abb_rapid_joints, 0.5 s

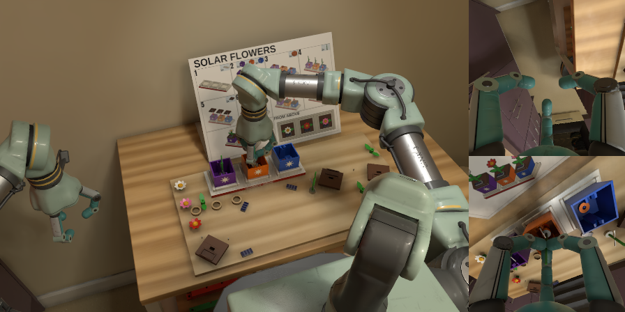R joints 101 16 -99 78 -113 107 -1, 560 -64 87, 0 -3 -100, -88 -47 1, 2, tips 0 -10 132, 7 4 132, -8 4 132. L joints 115 65 -103 104 -118 119 -74, 447 387 146, 0 -1 -100, 30 -95 1, 42, tips 0 29 133, 25 -14 133, -25 -14 133. Torso joints 328. Base. Camera -115 177 847, 66 -18 -73, -29 -96 -3
T_ROB_R: MoveAbsJ [100.9,15.7,-98.8,77.8,-113.4,106.6,-0.9], vmax, fine, tool0;
T_ROB_R: g_MoveTo 1.6;
T_ROB_R: Set_thumb [0.0,-9.6,132.2];
T_ROB_R: Set_index [6.9,3.5,132.5];
T_ROB_R: Set_middle [-7.9,4.3,132.3];
T_ROB_L: MoveAbsJ [115.2,64.8,-102.9,103.7,-117.9,119.4,-74.4], vmax, fine, tool0;
T_ROB_L: g_MoveTo 41.7;
T_ROB_L: Set_thumb [0.0,28.8,132.5];
T_ROB_L: Set_index [25.0,-14.3,132.9];
T_ROB_L: Set_middle [-25.1,-14.4,132.9];
Set_torso [328.3];
Set_base [0.0,0.0,0.0];

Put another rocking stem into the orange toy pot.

T_ROB_R: MoveAbsJ [100.2,15.7,-98.9,77.8,-113.6,105.9,-0.6], vmax, fine, tool0;
T_ROB_R: g_MoveTo 0.0;
T_ROB_R: Set_thumb [0.0,-6.5,130.6];
T_ROB_R: Set_index [2.5,1.3,129.2];
T_ROB_R: Set_middle [-3.3,2.0,128.9];
T_ROB_L: g_MoveTo 41.9;
T_ROB_L: Set_thumb [0.0,29.1,133.3];
T_ROB_L: Set_index [25.5,-14.8,132.9];
T_ROB_L: Set_middle [-25.6,-14.8,132.8];
Set_base [0.1,-0.1,0.0];
